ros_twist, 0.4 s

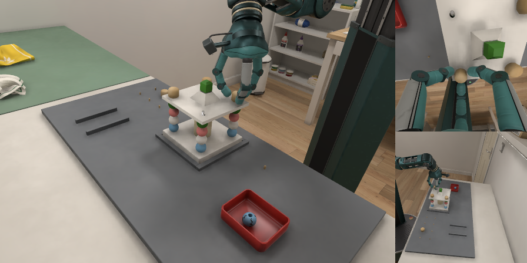R 329 260 155, 0 0 -100, 9 -100 0, 31, tips 0 -24 152, 20 11 151, -21 12 152. Base. Camera 425 835 429, -1 -83 -56, -100 -2 5

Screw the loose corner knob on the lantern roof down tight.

twist: {linear: {x: 0.002, y: 0.001, z: 0.000}, angular: {x: -0.01, y: -0.01, z: 1.67}}
gripper: {position: 0.020}
thumb: {thumb_x: 0.000, thumb_y: 0.018, thumb_z: 0.002}
index: {index_x: -0.013, index_y: -0.007, index_z: 0.002}
middle: {middle_x: 0.021, middle_y: -0.010, middle_z: 0.000}
cmd_vel: {linear: {x: 0.000, y: 0.000}, angular: {z: 0.000}}
